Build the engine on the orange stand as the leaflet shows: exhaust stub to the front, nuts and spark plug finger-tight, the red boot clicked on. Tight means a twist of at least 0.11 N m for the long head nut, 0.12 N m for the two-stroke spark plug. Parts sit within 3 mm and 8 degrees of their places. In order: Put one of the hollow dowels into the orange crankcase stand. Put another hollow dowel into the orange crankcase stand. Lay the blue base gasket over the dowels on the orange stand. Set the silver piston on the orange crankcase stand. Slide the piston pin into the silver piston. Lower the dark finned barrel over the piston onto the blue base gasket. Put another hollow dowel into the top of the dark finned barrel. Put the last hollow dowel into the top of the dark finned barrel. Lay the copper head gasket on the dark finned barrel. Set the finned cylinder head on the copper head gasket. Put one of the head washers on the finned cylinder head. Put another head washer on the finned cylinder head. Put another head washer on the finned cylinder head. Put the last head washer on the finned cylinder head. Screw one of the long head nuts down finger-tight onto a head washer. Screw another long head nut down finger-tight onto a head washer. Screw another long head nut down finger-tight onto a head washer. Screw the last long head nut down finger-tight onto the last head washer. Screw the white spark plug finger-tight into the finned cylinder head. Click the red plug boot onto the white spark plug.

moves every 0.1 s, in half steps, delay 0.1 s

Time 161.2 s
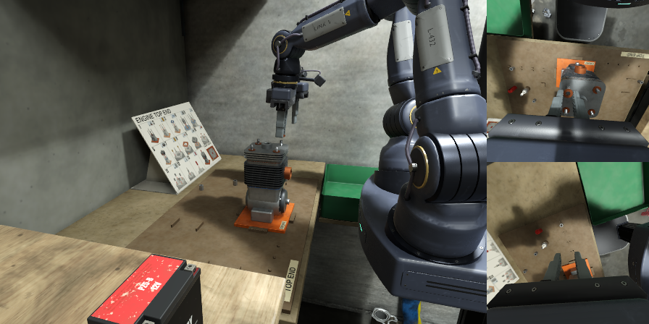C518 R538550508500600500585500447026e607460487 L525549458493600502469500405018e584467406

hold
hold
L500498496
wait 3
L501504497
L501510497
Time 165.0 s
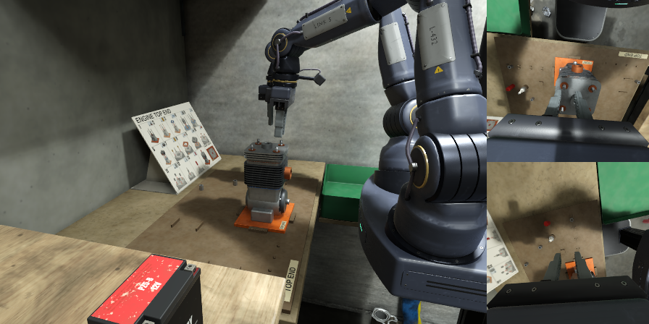C518 R525553509500600500592500461026e596462486 L524547455493600502472500404026e584466405

R409550504500448500500 L469492407499468496500
R412560505501446502504 L465500398499462496500
R420568504501448502500 L467506397499462496500
R428574503501448502500 L467508397499462496500e488492475
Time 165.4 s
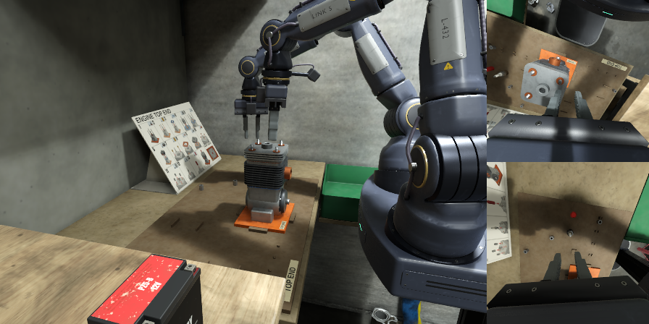C518 R503567511501600500600499503030e570474490 L516546432496600501500501400026e582461395

R441584504499448503500 L465510398499460496500e485494480
R454590503499452503500 L465510398501460497500e482494481
R473582502501468502500 L467510401501460497500
R488568498501482502500 L470510404501464497500
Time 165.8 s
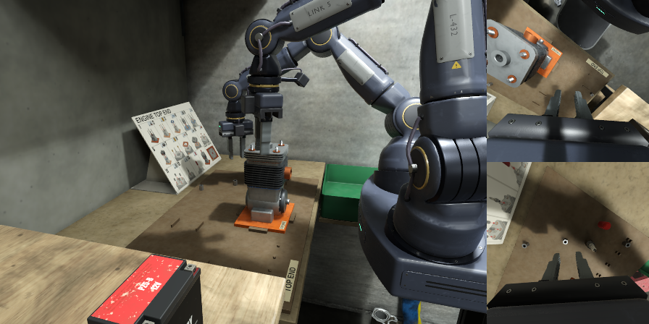C518 R493584511501600499594500534030e560484493 L509548413498600500526501404026e580459391

R497548499501492502500 L472508414499472498500
R500528500 L478504429499482498500
R502512499 L485500452500490500500
L491498471
